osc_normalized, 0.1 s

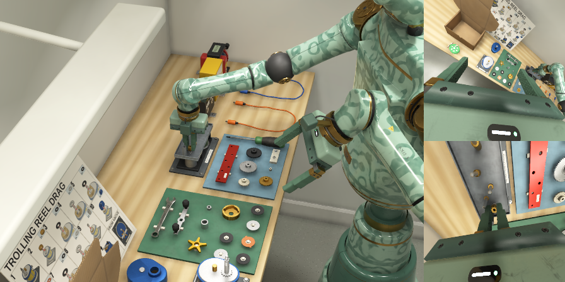R 557 -293 93, 0 1 -100, -93 36 1, 11. L 391 306 518, 66 -17 -73, -2 -98 21, 110. Base. Camera 636 1298 1396, -7 -77 -63, -99 10 -1

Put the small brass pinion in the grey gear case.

[-0.002, -0.002, -0.014, 0.000, 0.000, 0.000, 1.00, 0.000, 0.000, 0.000, 0.000, 0.000, 0.000, -1.00, 0.000, 0.000, 0.000]
